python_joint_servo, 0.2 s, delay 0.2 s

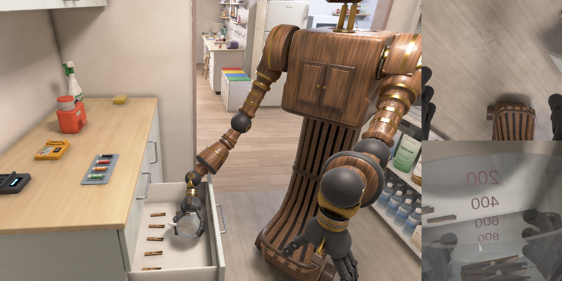R joints 14 14 42 -90 41 -8, 598 -275 73, 66 50 -57, -57 82 6, 74, tips 0 -49 145, 23 43 146, 0 42 147, -23 43 147. L joints 50 0 58 0 -108 90, 699 238 382, 0 0 -100, 0 -100 0, 126, tips 0 76 145, 23 -74 147, 0 -74 147, -23 -74 147. Torso joints 722. Camera 1178 305 922, -69 -56 -46, -64 77 2
right.servo_j([0.241, 0.246, 0.727, -1.576, 0.713, -0.134])
right.gripper.move(0.074)
right.move_thumb(0.000, -0.049, 0.145)
right.move_index(0.023, 0.043, 0.146)
right.move_middle(0.000, 0.042, 0.147)
right.move_ring(-0.023, 0.043, 0.147)
left.servo_j([0.872, 0.000, 1.013, -0.001, -1.885, 1.571])
left.gripper.move(0.126)
left.move_thumb(0.000, 0.076, 0.145)
left.move_index(0.023, -0.074, 0.147)
left.move_middle(0.000, -0.074, 0.147)
left.move_ring(-0.023, -0.074, 0.147)
torso.move(0.722)

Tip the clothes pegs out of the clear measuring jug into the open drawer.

right.servo_j([0.093, 0.294, 1.132, -1.816, 0.737, 0.257])
right.gripper.move(0.059)
right.move_thumb(0.000, -0.040, 0.145)
right.move_index(0.023, 0.036, 0.146)
right.move_middle(0.000, 0.037, 0.147)
right.move_ring(-0.023, 0.037, 0.147)
